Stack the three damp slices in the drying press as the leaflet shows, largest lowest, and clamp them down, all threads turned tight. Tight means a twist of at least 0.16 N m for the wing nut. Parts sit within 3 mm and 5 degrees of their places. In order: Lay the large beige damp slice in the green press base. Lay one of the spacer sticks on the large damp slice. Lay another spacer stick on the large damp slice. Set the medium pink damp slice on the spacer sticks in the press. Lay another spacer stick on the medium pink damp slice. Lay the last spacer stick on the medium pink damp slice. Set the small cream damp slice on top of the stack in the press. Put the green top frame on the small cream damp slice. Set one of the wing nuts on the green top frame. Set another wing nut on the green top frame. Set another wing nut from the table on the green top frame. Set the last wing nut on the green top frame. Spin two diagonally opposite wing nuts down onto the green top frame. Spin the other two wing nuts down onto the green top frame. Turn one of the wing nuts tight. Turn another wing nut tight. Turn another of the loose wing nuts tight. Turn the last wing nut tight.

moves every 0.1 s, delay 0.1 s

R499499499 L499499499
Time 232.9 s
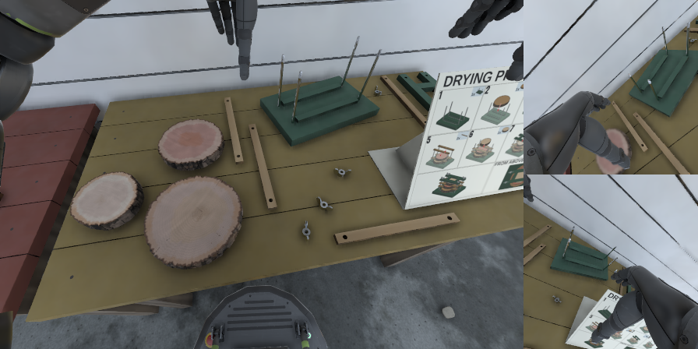C555 R580533321500600500495500600096t515488623i521606624m504606625r487607622l472604602e633528257 L496546342500600500505500400096t515512623i521394624m504394625r487393622l472396602e427526295

R499497498 L499497498
R499492498e499498503 L499492498e500490497
R499485497501500500500e498494504 L499485497501500500500e500481493
R499479497e498489504 L499478497e500475491
R499475497e497483503 L499475497e501472491
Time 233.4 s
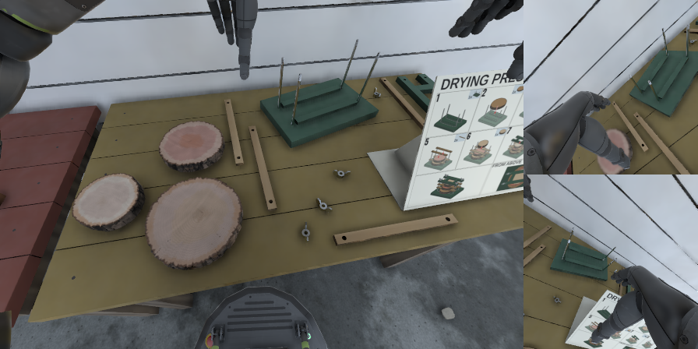C555 R580532322500600500495500600096t515488623i521606624m504606625r487607622l472604602e633529258 L496545343500600500505500400096t515512623i521394624m504394625r487393622l472396602e427524294

R499471498e496479504 L499471499e502469490
R498470499e496477503 L499471499e502469491
R499472500e496477501 L499472500e503469492
R499475500e497478500 L499475499e502472493
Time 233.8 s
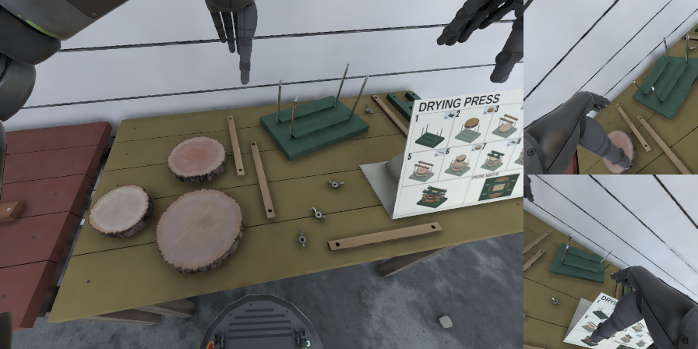C552 R580533328500600501495499600096t515488623i521606624m504606625r487607622l472604602e631533266 L496545348500600501505501400096t515512623i521394624m504394625r487393622l472396602e427524296

R499476499e498479499 L499477499e501474493
R499478499e498480499 L499478499e501476494
R499479499e499481499 L499480499e501478495
R498478499e499480499 L499478499e501477496
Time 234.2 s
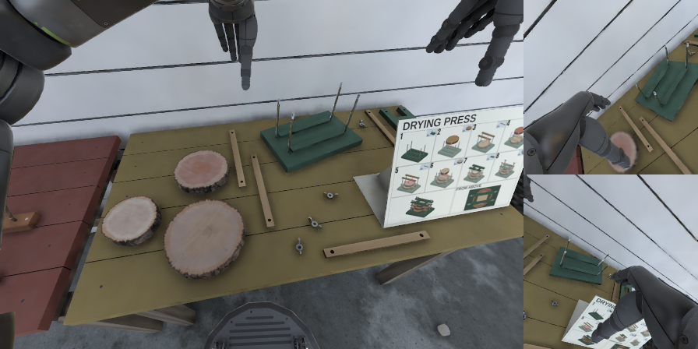C550 R580534332500600500495500600096t515488623i521606624m504606625r487607622l472604602e630534270 L496547353500600500505500400096t515512623i521394624m504394625r487393622l472396602e427523298

R498475499e498478500 L499476500e502474495
R498476500e498479500 L498476500e501475496
R499476500e498479501 L498477499e501475496
R499476500e498479501 L498476499e501475496
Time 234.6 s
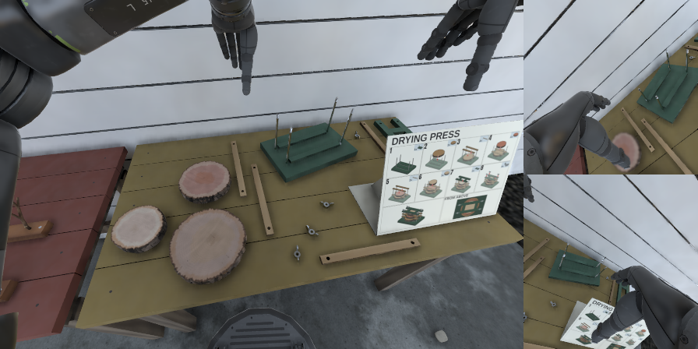C548 R579535336500600501495499600096t515488623i521606624m504606625r487607622l472604602e629536274 L496548356500600500505500400096t515512623i521394624m504394625r487393622l472396602e428524299

R499478499e499480500 L499479500e501477497
R499478499e499481501 L499478500e502477498
R499478499e499480501 L499478499e501476498
R499477499e498480502 L499476499e501475498
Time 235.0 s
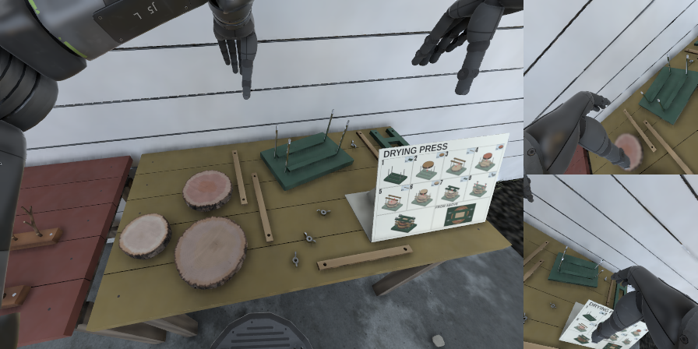C548 R579536338500600500495500600096t515488623i521606624m504606625r487607622l472604602e628538276 L495549359500600500505500400096t515512623i521394624m504394625r487393622l472396602e428524300

R498479499e499481502 L499479499e501476498
R498483499e499484502 L498483499e500479499
R499488499e500490502 L498489499e499485500
Re499498503
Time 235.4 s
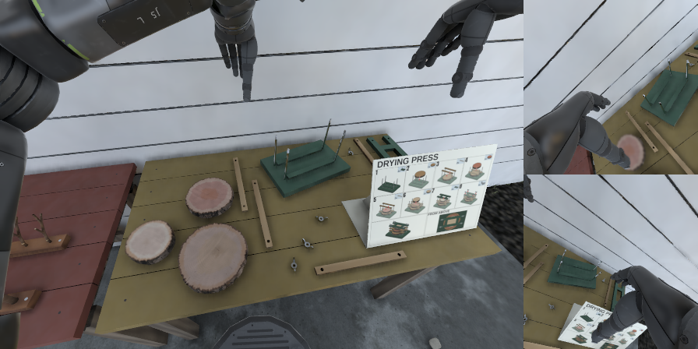C547 R579537340500600500495500600096t515488623i521606624m504606625r487607622l472604602e627540278 L495551360500600500505500400096t515512623i521394624m504394625r487393622l472396602e428524300

hold
R498499498499500500500 L499499498499500500500
hold
hold
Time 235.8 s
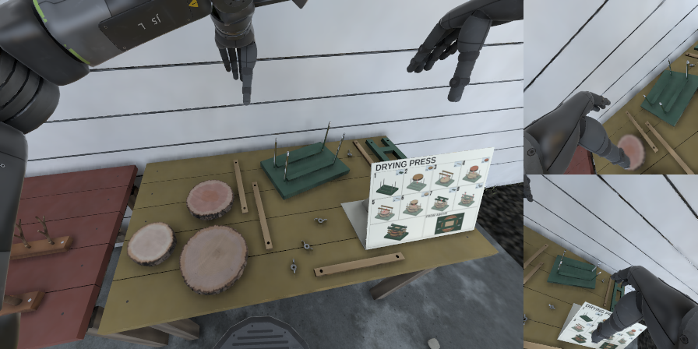C547 R579539339500600500495500600096t515488623i521606624m504606625r487607622l472604602e627541278 L495552360500600500505500400096t515512623i521394624m504394625r487393622l472396602e427524300

hold
hold
Li501500500r500511501l500502501
Li502500500m501500500r500542494l502524507
Li502500500m502500500r502564467l506554496
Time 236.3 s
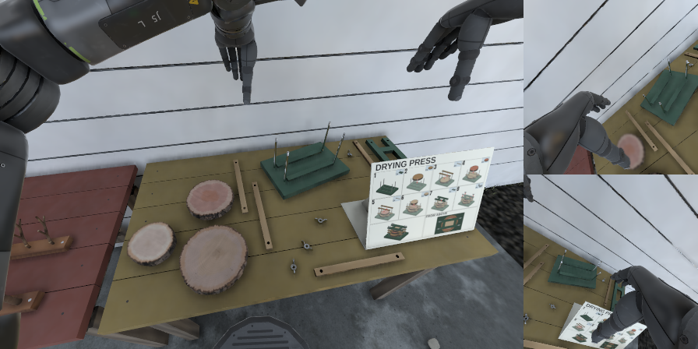C547 R579538339500600500495500600096t515488623i521606624m504606625r487607622l472604602e627541279 L495552360500600499505499400096t515512623i522395624m504394625r487400622l472398603e428524300

Lr503551448l507561468
Ll505539455
Lr501504479l501511465
Ll500499483
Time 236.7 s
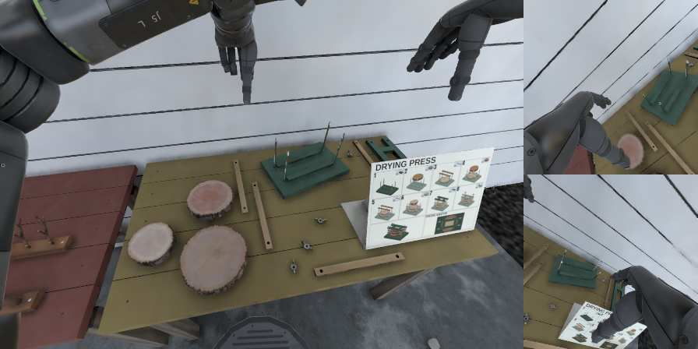C547 R579538339500600500495500600096t515488623i521606624m504606625r487607622l472604602e627541279 L495552360500600499505499400096t515512623i523394624m506394625r490460572l479462570e428524300

Lr500500495
Ll501500497
Ri501500500r500489501l500498501
Ri502500500m501500500r500458494l502476507
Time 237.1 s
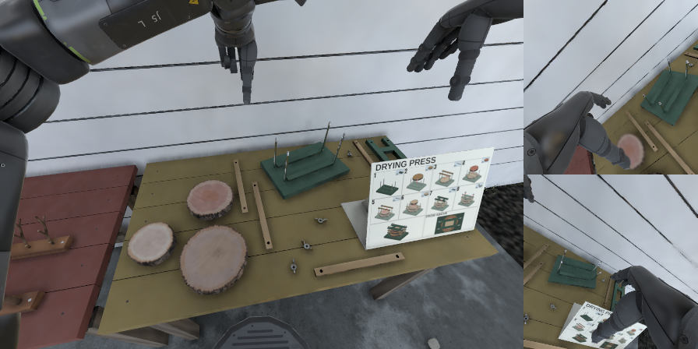C547 R579538339500600500495500600096t515488623i521606624m504606625r487606622l472604602e627541279 L495552360500600499505499400096t515512623i523394624m506394625r490460567l479461560e428524300

Ri502500500m502500500r502437467l506446496
Rm502500500r503449447l507439468
Rr502476456l505461455
Rr501496479l501489465
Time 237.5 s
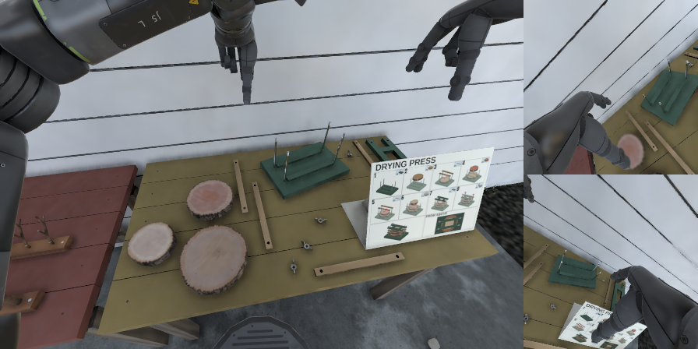C547 R579538339500600500495500600096t515488623i523606624m506606625r490540581l478542587e627541279 L495552360500600499505499400096t515512623i523394624m506394625r490460567l479461560e428524300

Rl500501483
Rr500500498
Rr500501496l501500497 B500499503
B501495512
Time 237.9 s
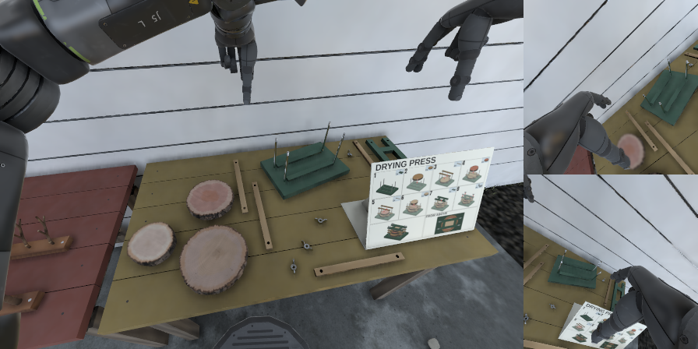C547 R579538339500600500495500600096t515488623i523606624m506606625r490539569l478539561e627541279 L495552360500600499505499400096t515512623i523394624m506394625r490460567l479461560e428524300

Rr500500498 B503489524
Rr500500499 B505483535
B506479545
B508475555
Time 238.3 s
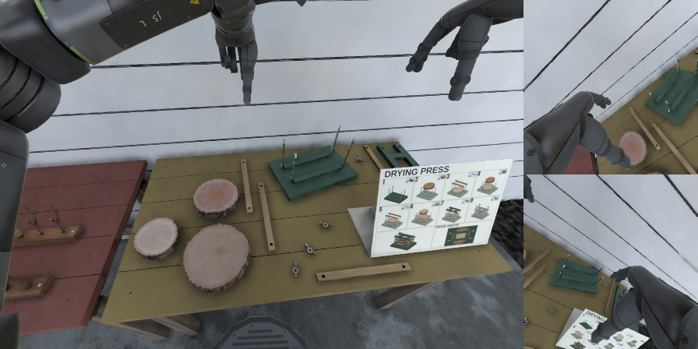C547 R579538340500600500495500600096t515488623i523606624m506606625r490540567l479539560e628541277 L496551360500600500505500400096t515512623i523394624m506394625r490460567l479461560e429524302

B509471563
B510468571
R499499499 B511466576
B512465579
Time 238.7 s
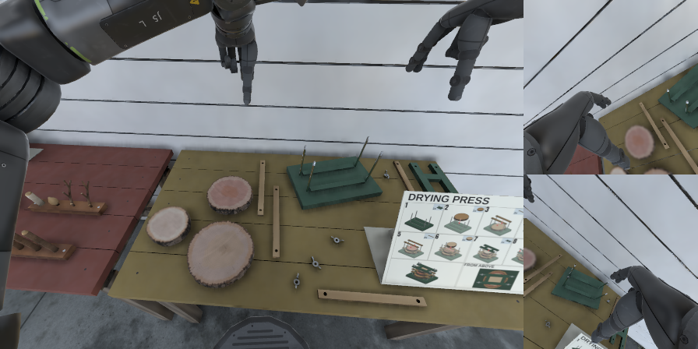C547 R579538340500600500495500600096t515488623i523606624m506606625r490540566l479539560e627541275 L495552360500600499505499400096t515512623i523394624m506394625r490460567l479461560e428524302

B512464580
B512465578
B511465576
B511467573
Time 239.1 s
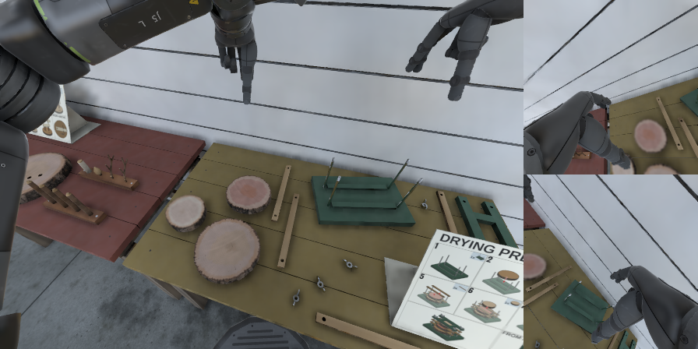C547 R579538340500600500495500600096t515488623i523606624m506606625r490540566l479539560e626541275 L495552360500600499505499400096t515512623i523394624m506394625r490460567l479461560e427524302

B510470567
B508473559
B506477550
B505482540
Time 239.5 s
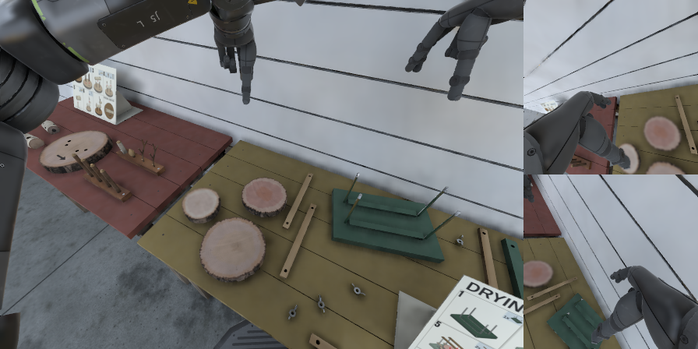C547 R579539339500600499495501600096t515488623i523606624m506606625r490540566l479539560e626541276 L495552360500600499505499400096t515512623i523394624m506394625r490460567l479461560e427524301

B504487529
B502493517
hold
hold
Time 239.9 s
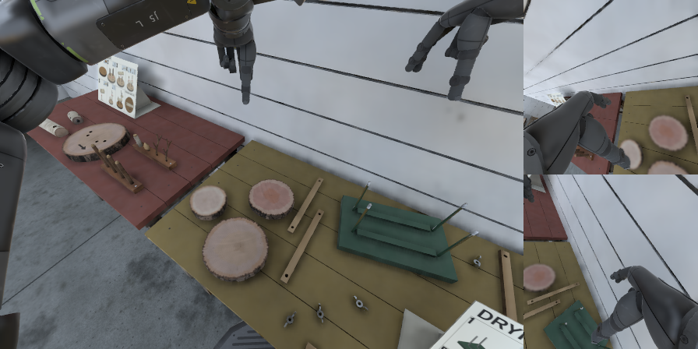C547 R579538339500600500495500600096t515488623i523606624m506606625r490540566l479539560e626541278 L495552360500600499505499400096t515512623i523394624m506394625r490460567l479461560e426524300

hold
hold
hold
hold
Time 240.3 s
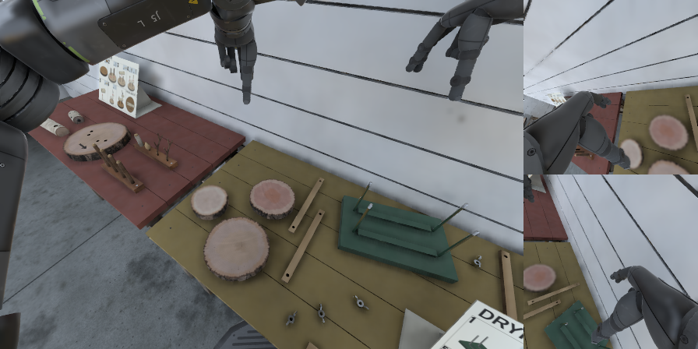C547 R579538339500600500495500600096t515488623i523606624m506606625r490540566l479539560e627541279 L495551360500600499505499400096t515512623i523394624m506394625r490460567l479461560e428524301

hold
hold
hold
hold
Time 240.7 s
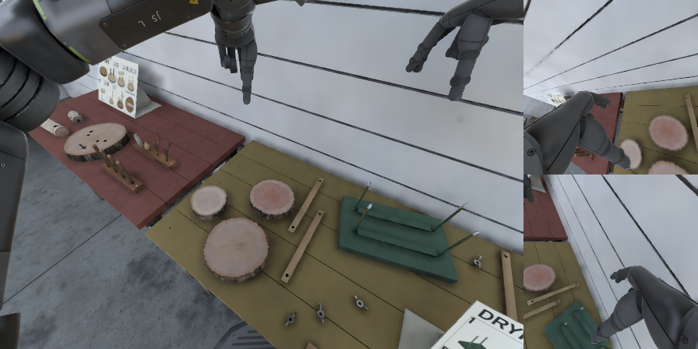C547 R579538339500600500495500600096t515488623i523606624m506606625r490540566l479539560e627541278 L495552360500600499505499400096t515512623i523394624m506394625r490460567l479461560e427524300

hold
hold
L500499499
L501500499500501499500
L504500498501502498500
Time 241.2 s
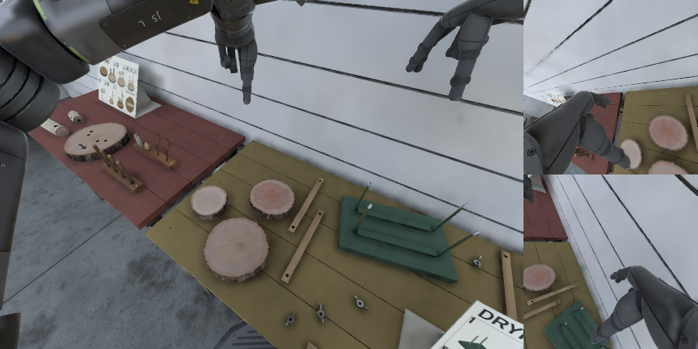C547 R579538339500600500495500600096t515488623i523606624m506606625r490540566l479539560e627541279 L495552360500600499505499400096t515512623i523394624m506394625r490460567l479461560e428524300

L506501498501503496500e498499499
L509501498501504495500e498497498
L511501498501505495500e498497498
L514501497501506494500e499498499
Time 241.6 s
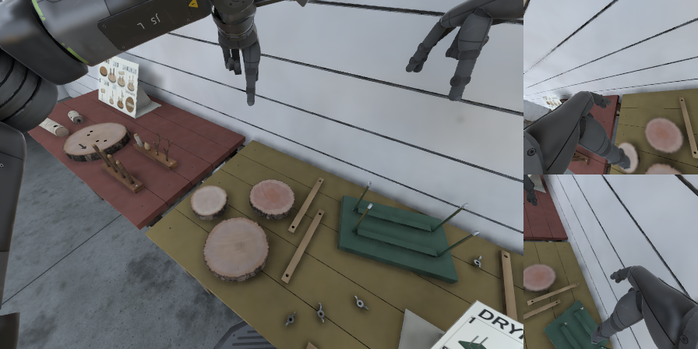C547 R579538339500600500495500600096t515488623i523606624m506606625r490540566l479539560e627541279 L498552360504600500501500400096t515512623i523394624m506394625r490460567l479461560e427524300

L516502496501507492500e498498499
L518503495501508490500e495499498
L520502494501508489500e496499498
L521501493501509488500e496498498
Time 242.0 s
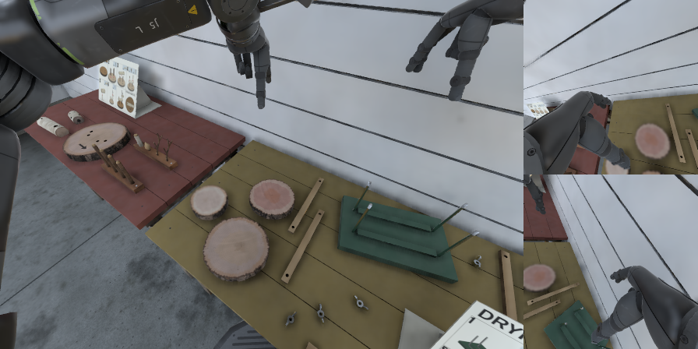C547 R579538339500600500495500600096t515488623i523606624m506606625r490540566l479539560e627541278 L505554359514599501492502400096t515512623i523394624m506394625r490460567l479461560e426523299

L523501491501509487500e496497498
L524500489500509486500e495497497
L525499488499509484500e496497497
L525498486498509482500e495498497
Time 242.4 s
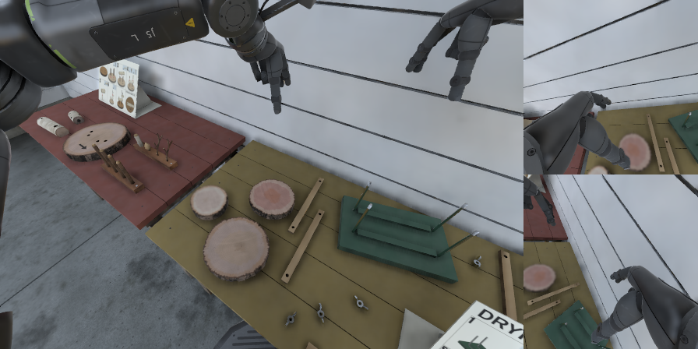C547 R579538339500600500495500600096t515488623i523606624m506606625r490540566l479539560e627541279 L516554356531595499480506402096t515512623i523394624m506394625r490460567l479461560e424522298

L525496484497509481500e494498497
L525494481495508478500e494499498
L525492480492506475500e495500498
L525491479487504472500e495502499
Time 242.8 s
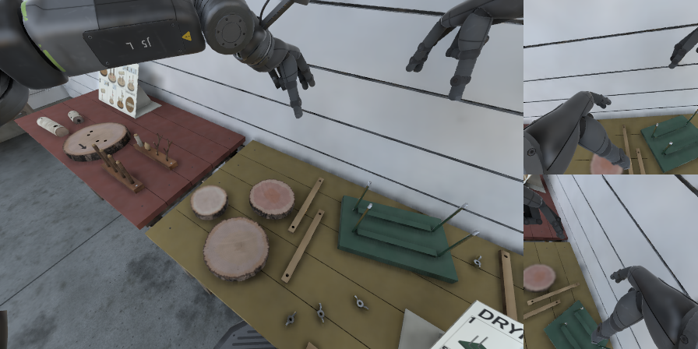C547 R579538339500600500495500600096t515488623i523606624m506606625r490540566l479539560e627541279 L527553350554584491470508405096t515512623i523394624m506394625r490460567l479461560e422521297

L522488481483502470500e497503500
L519483486478498467500e497504501
L513480494475494464500e498506502
L507478503473491463500e497507502
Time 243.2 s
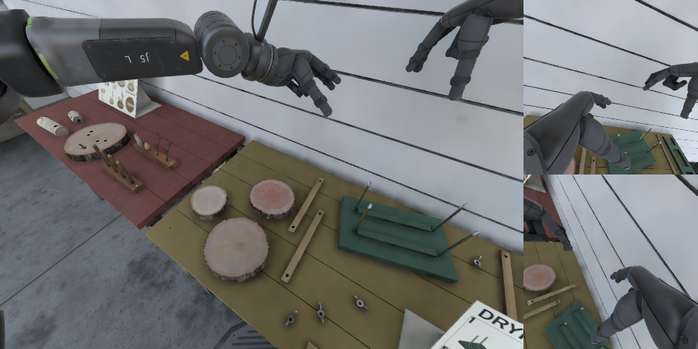C547 R579538339500600500495500600096t515488623i523606624m506606625r490540566l479539560e627541279 L538547343582551474470500405096t515512623i523394624m506394625r490460567l479461560e420521297

L498477513472487462500
L489477522472483463500
L481477527472481465500e497505501
L477476529473480467500e498502500
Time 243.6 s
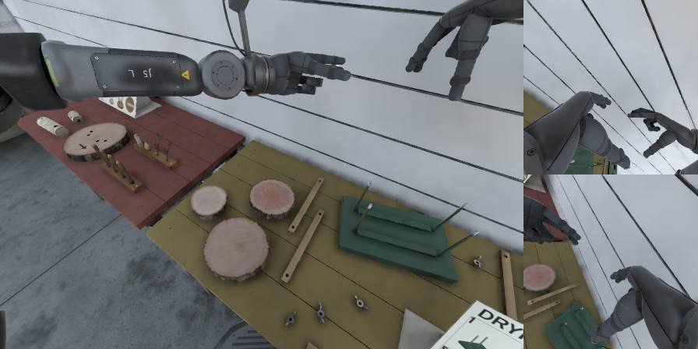C547 R579538339500600500495500600096t515488623i523606624m506606625r490540566l479539560e627541279 L539537348598495481481477405096t515512623i523394624m506394625r490460567l479461560e419524297

L475477527474481470500e498500499
L475478523475482473500e499497498
L475481519475483476500e499496498
L475487517475483478500e499495498
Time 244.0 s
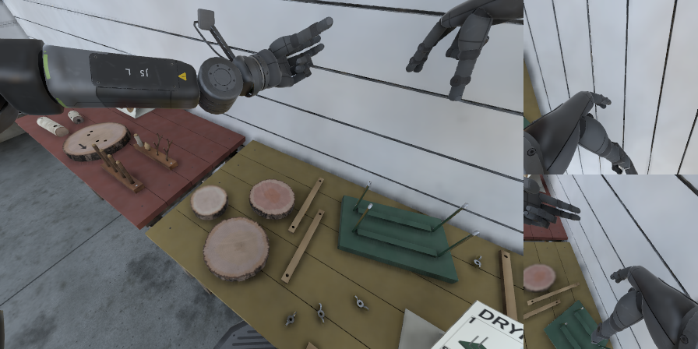C547 R579538339500600500495500600096t515488623i523606624m506606625r490540566l479539560e627541278 L529526360587454516489450414096t515512623i523394624m506394625r490460567l479461560e418524297

L474495514474483480500e499496498
L474502511473483482500e499495497
L474510508473483485500e499495497
L475515503473484487500e499495497
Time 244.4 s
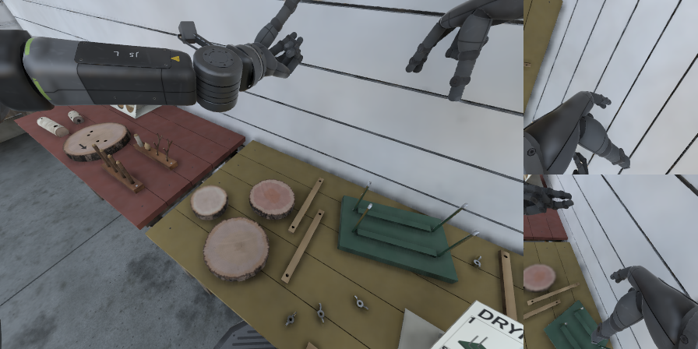C547 R579538339500600500495500600096t515488623i523606624m506606625r490540566l479539560e627541279 L518524368564444553490425434096t515512623i523394624m506394625r490460567l479461560e417522296

L476521498472484489500e499495497
L478525493472485491500e499495497
L479528487472486493500e499495497
L481530482472487495500e498495497
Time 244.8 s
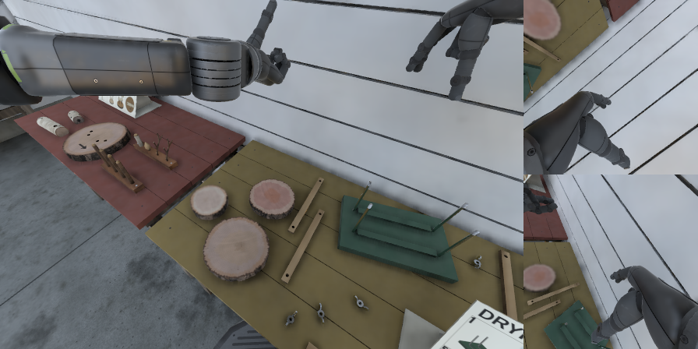C547 R579538339500600500495500600096t515488623i523606624m506606625r490540566l479539560e627541279 L508532369541462583488408463096t515512623i523394624m506394625r490460567l479461560e416520294

L482531476472488497500e500496498
L484531472472489499500e500496498
L485529467473490501500
L486527464474491502500
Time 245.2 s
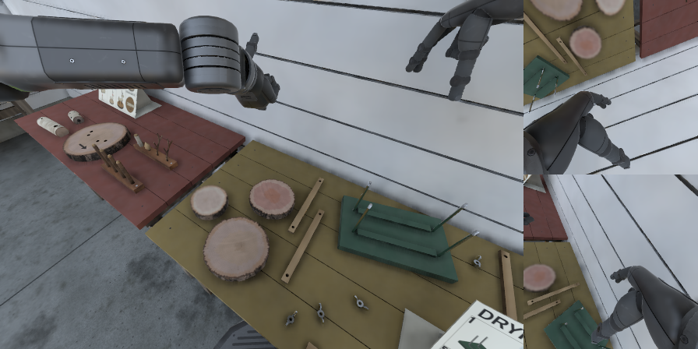C547 R579538339500600500495500600096t515488623i523606624m506606625r490540566l479539560e627541279 L501546361525495597486401498096t515512623i523394624m506394625r490460567l479461560e415518293

L487524461475493503500
L488522459476494503500
L489518459477495504500
L489515459478496505500
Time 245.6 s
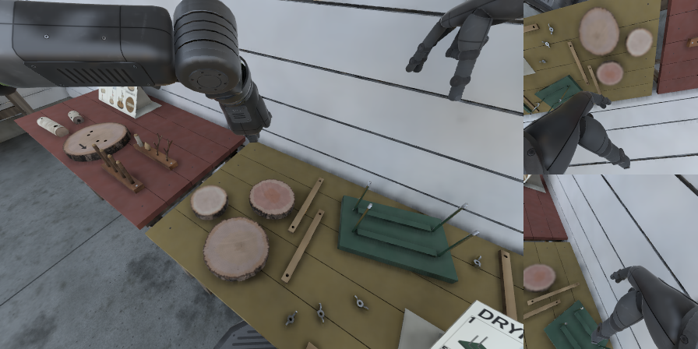C547 R579538340500600500495500600096t515488623i523606624m506606625r490540566l479539560e627541279 L496558346514529595488406531096t515512623i523394624m506394625r490460567l479461560e415517292

L489512459479498505500e500496498
L489510461481499505500e499496497
L490507463482499505500e500496498
L490505465484499505500e501498499
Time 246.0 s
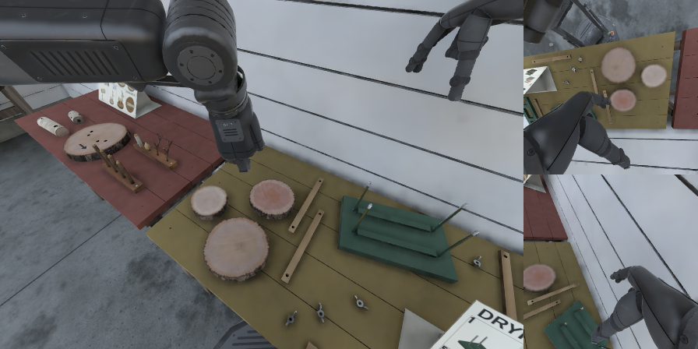C547 R579538340500600500495500600096t515488623i523606624m506606625r490540566l479539560e627541279 L492565330508555583492417556096t515512623i523394624m506394625r490460567l479461560e414516291

L491502468485500505500e500498499
L491501471487500504500e501499499
L492500474489500504500e500498499
L493500477491500504500e500498499
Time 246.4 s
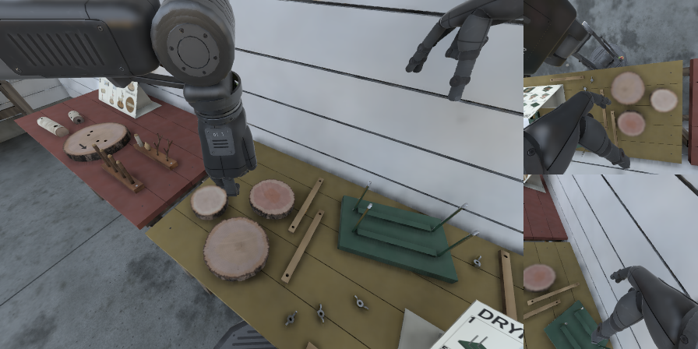C547 R579538340500600500495500600096t515488623i523606624m506606625r490540566l479539560e627541279 L488567317504572570497430572096t515512623i523394624m506394625r490460567l479461560e414515290

L494499481492500503500e502499500
L495499485493501502500
L496498489495501501500
L496499493497500501500
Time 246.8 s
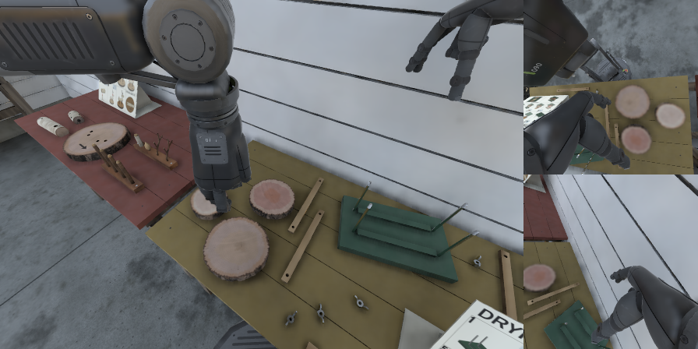C547 R579538340500600500495500600096t515488623i523606624m506606625r490540566l479539560e627541279 L486567309501579561500439579096t515512623i523394624m506394625r490460567l479461560e414514290

hold
hold
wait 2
L499499498
hold
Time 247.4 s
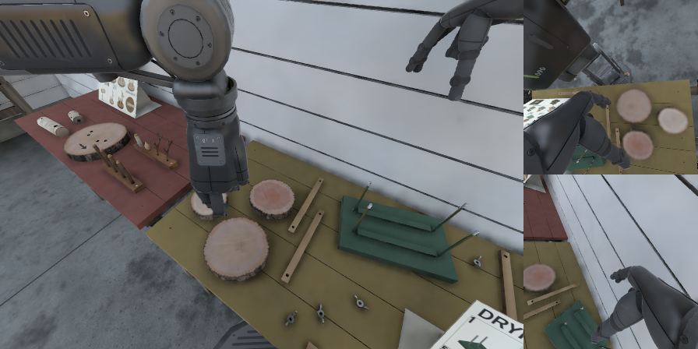C547 R579538340500600500495500600096t515488623i523606624m506606625r490540566l479539560e627541279 L486567307500581559501441581096t515512623i523394624m506394625r490460566l479461560e414515290

L498498498
hold
L498499498
hold
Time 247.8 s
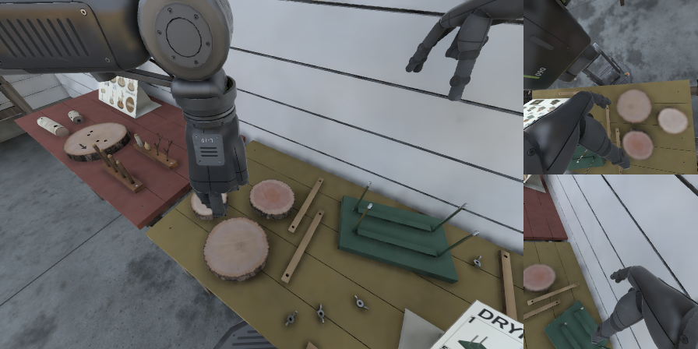C547 R579538340500600500495500600096t515488623i523606624m506606625r490540566l479539560e627541279 L485567307500581559501441581096t515512623i523394624m506394625r490460567l479461560e414515290

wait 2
R497500499500500501500
R493501499499499502500
R488504499499498505500
R481506499498497508500
